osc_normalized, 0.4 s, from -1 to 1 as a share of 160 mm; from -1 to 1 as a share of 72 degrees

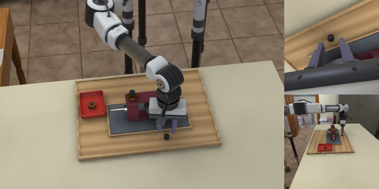R 814 141 58, 0 -1 -100, 15 -99 1, 34. Base. Camera 1763 281 1227, -67 -15 -73, -21 98 -1

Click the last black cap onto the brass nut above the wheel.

[0.000, 0.006, -0.028, 0.005, 0.000, 0.019, 0.39, 0.000, 0.000, 0.000]
